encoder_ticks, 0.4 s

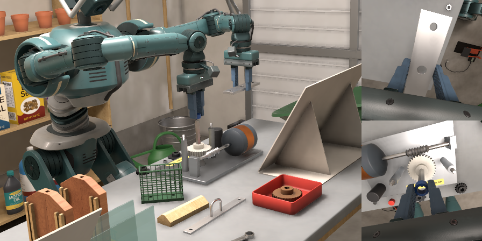R joints 105 14 -97 85 -75 87 -110, 469 -9 168, 0 1 -100, 0 -100 -1, 22. L joints 110 68 -100 111 100 -96 -48, 409 324 171, -1 0 -100, -100 1 1, 40. Torso joints 312. Base. Camera 1487 -1333 625, -61 75 -27, 78 62 -6
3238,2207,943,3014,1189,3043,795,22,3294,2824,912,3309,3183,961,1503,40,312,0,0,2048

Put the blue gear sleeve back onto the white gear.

3224,2208,934,3020,1176,3029,799,0,3295,2824,912,3309,3183,960,1503,30,312,0,0,2048
